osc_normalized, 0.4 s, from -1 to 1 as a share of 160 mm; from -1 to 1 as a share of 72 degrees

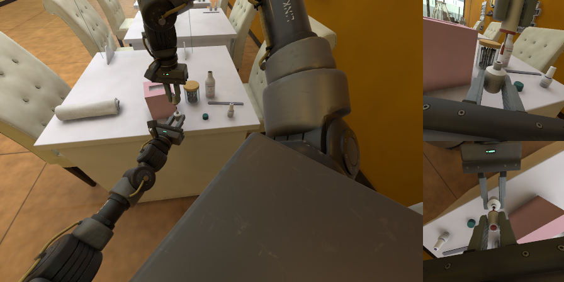R 505 -372 156, 0 0 -100, 87 50 0, 18. L 507 -375 63, 34 -94 0, -94 -34 0, 28. Camera 97 -61 525, 38 -50 -78, -79 -61 0

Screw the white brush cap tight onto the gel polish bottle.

[0.009, 0.001, -0.031, 0.000, 0.000, 0.000, 1.00, 0.000, 0.001, 0.000, 0.000, 0.000, 0.000, 1.00]
